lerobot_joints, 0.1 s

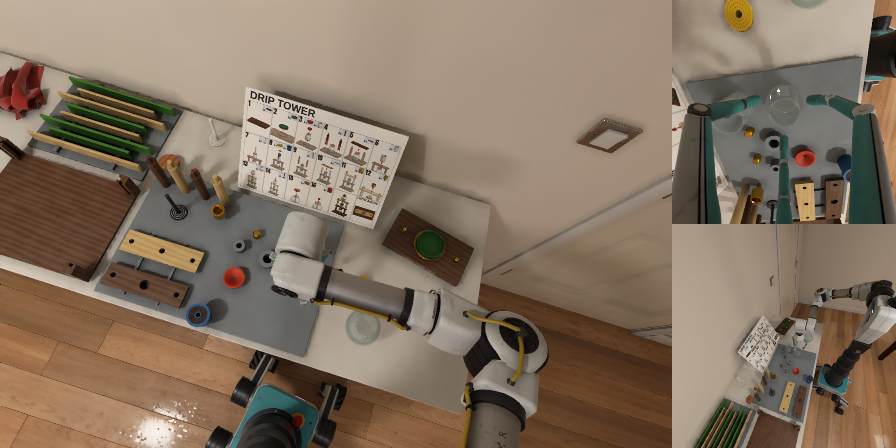R joints 68 13 -97 109 66 -87 -51, 418 107 103, 0 -1 -100, -87 50 0, 78, tips 0 -45 200, 39 23 199, -40 23 200. Torso joints 447. Base. Camera 219 24 1001, 38 7 -92, 41 -91 10
{"j1.pos": 68.2, "j2.pos": 12.6, "j3.pos": -96.8, "j4.pos": 109.3, "j5.pos": 65.9, "j6.pos": -87.0, "j7.pos": -51.4, "grip.pos": 45, "thumb_x.pos": 0.0, "thumb_y.pos": -45.1, "thumb_z.pos": 199.7, "index_x.pos": 39.2, "index_y.pos": 22.5, "index_z.pos": 199.4, "middle_x.pos": -39.9, "middle_y.pos": 23.2, "middle_z.pos": 199.6, "t1.pos": 447.1, "forward.pos": 0.0, "left.pos": 0.0, "turn_left.pos": 0.0}

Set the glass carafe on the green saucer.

{"j1.pos": 67.3, "j2.pos": 12.5, "j3.pos": -97.6, "j4.pos": 108.3, "j5.pos": 64.6, "j6.pos": -86.0, "j7.pos": -51.8, "grip.pos": 38, "thumb_x.pos": 0.0, "thumb_y.pos": -38.1, "thumb_z.pos": 198.7, "index_x.pos": 32.2, "index_y.pos": 18.5, "index_z.pos": 198.4, "middle_x.pos": -32.9, "middle_y.pos": 19.2, "middle_z.pos": 198.6, "t1.pos": 447.1, "forward.pos": 0.0, "left.pos": 0.0, "turn_left.pos": 0.0}
